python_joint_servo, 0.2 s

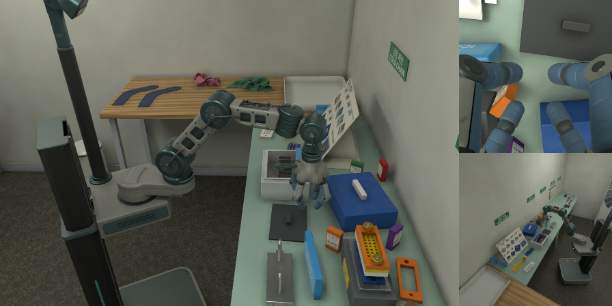R joints 31 11 33 70 -1 76 -62, 546 -393 1009, 0 0 -100, 93 36 0, 44, tips 0 -32 158, 31 0 157, 0 32 157, -32 0 158. Torso joints 593. Base. Camera -34 -1209 1789, 31 80 -52, 92 -39 -5
arm.servo_j([0.548, 0.186, 0.584, 1.225, -0.022, 1.333, -1.084])
arm.gripper.move(0.044)
arm.move_thumb(0.000, -0.032, 0.158)
arm.move_index(0.031, 0.000, 0.157)
arm.move_middle(0.000, 0.032, 0.157)
arm.move_ring(-0.032, 0.000, 0.158)
torso.move(0.593)
base.move(0.000, 0.000, 0.000)

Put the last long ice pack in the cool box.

arm.servo_j([0.637, 0.189, 0.670, 1.098, -0.014, 1.371, -1.182])
arm.move_thumb(0.000, -0.031, 0.158)
arm.move_middle(0.000, 0.031, 0.157)
